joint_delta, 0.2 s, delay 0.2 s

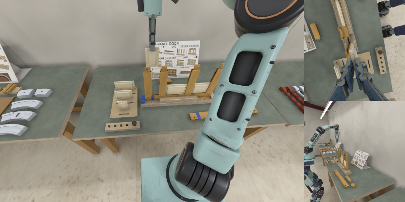R joints 33 36 76 70 146 -100 124, 515 88 461, -3 0 -100, -100 -1 3, 6. Torso joints 359. Base. Camera -6 129 728, 61 -5 -79, -8 -100 0

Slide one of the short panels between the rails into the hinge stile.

R504517485478479510473494 T499 B500500500
